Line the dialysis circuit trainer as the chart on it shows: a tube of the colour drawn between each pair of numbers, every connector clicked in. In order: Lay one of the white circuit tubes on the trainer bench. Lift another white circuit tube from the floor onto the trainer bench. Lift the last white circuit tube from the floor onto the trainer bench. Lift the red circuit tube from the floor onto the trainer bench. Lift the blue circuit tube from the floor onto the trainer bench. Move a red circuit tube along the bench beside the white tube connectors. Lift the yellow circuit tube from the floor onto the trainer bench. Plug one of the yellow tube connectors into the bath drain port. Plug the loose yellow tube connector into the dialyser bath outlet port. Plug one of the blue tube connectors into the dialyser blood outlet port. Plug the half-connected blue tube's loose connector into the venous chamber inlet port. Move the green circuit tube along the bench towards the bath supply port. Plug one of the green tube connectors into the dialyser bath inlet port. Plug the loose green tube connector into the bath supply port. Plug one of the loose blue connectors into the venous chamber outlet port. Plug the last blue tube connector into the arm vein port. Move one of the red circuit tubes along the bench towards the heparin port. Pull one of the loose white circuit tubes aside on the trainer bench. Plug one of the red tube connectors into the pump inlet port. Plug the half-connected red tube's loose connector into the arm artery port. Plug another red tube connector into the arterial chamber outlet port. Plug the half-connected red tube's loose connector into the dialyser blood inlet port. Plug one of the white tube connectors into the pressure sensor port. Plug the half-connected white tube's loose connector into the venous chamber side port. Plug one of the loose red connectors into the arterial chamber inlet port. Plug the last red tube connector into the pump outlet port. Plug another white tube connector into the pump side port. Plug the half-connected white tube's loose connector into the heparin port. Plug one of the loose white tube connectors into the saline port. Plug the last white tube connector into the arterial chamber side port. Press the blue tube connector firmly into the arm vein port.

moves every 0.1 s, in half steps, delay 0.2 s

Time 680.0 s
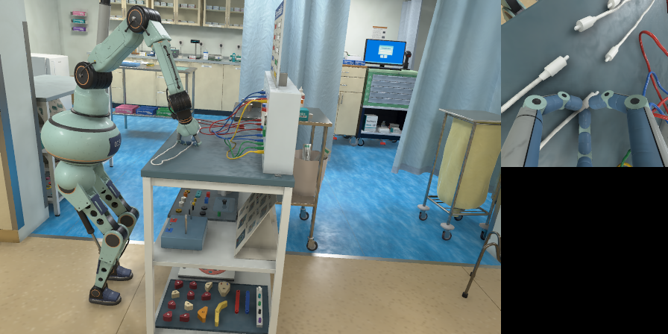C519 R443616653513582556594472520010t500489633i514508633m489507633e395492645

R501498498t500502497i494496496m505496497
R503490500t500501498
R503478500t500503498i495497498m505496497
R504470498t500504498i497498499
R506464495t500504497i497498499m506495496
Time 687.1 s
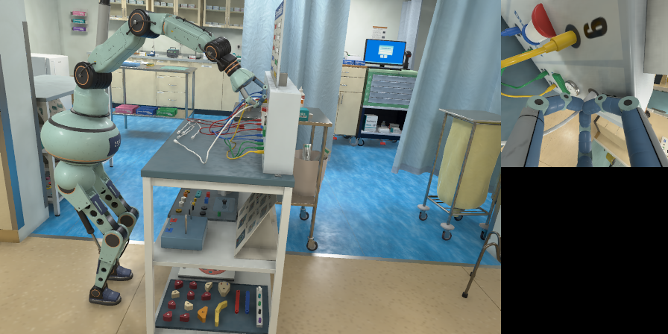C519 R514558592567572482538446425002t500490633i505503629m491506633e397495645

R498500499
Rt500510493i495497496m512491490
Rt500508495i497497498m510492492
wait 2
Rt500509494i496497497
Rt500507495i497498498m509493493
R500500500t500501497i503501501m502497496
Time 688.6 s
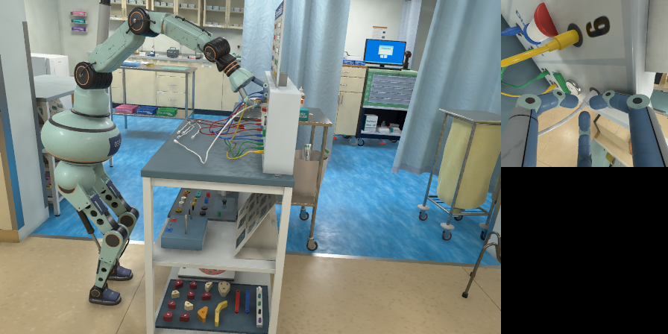C519 R512558592567572482538446425021t500481633i516509632m484509633e396493645

R478484504
R468480507
R456480510
R440486519500490503500
R422494530501474506500
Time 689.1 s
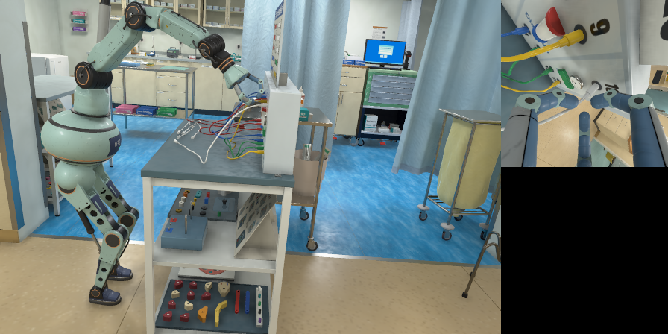C519 R506555593567572482538446425021t500481632i516509632m484509632e390486648

R415506537500460507500
R417520541501452508500
R424530544500446510500
R430534543500442510500
R437536541502442511500
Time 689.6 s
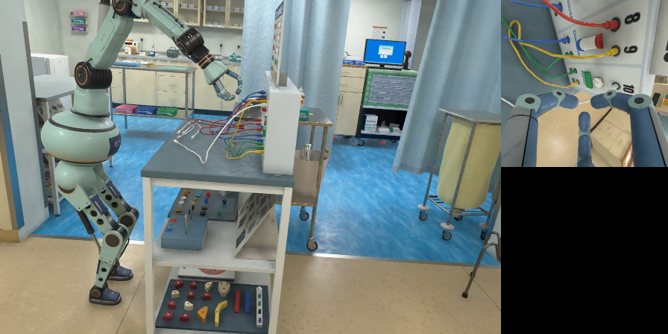C519 R485556603566575503561448440021t500481632i516509632m484509632e378476650

R442538540502442511500
R445542539502440511500
R449542540502440511500
R451542539499440512500
R453542538499440512500
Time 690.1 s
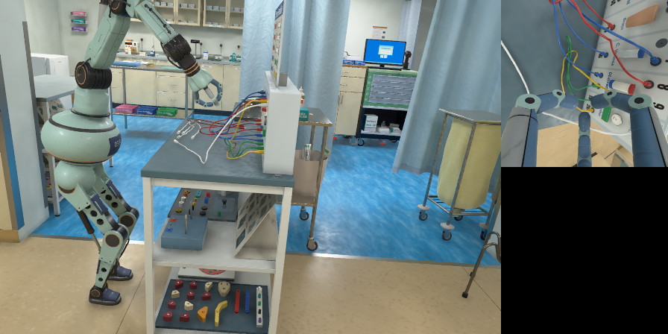C519 R468566615549580534587455481021t500481632i516509632m484509632e379478645

R455544539502442511500
R455546539502440511500
R454548541500440510500
R455550542500442510500
R454550544500444510500
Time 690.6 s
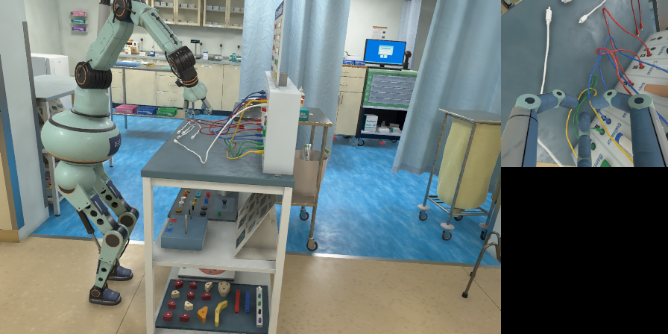C519 R456576625521583552589462525021t500481632i516509632m484509632e384483642

R453554545499444512500
R452558547499446512500
R452562550500448510500
R455562546500454507500
R463558538501464506500
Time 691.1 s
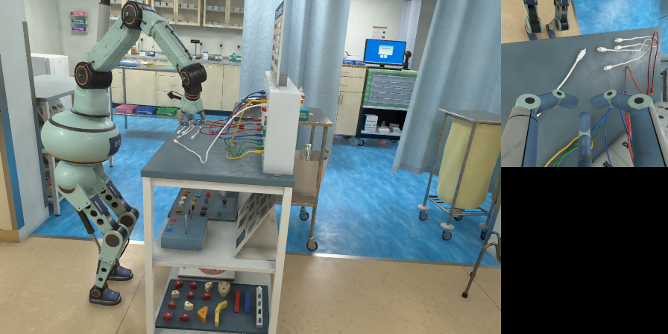C519 R440592638482583553564469570021t500481632i516509632m484509632e393490645

R471550531499476504500
R481540521499488502500
R490526510
R497512505
hold
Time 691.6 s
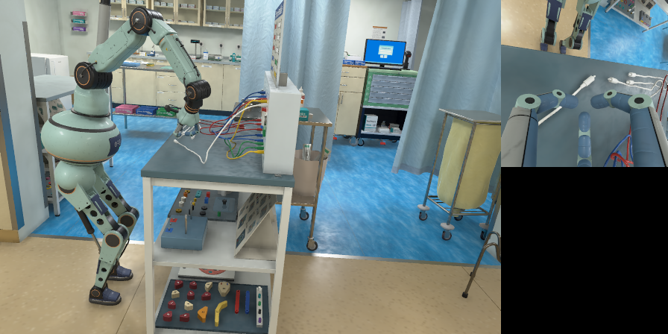C519 R432605646466582547546471584021t500481632i516509632m484509632e398494648

hold
hold
R494500505
R488504514
R481510523500502500500
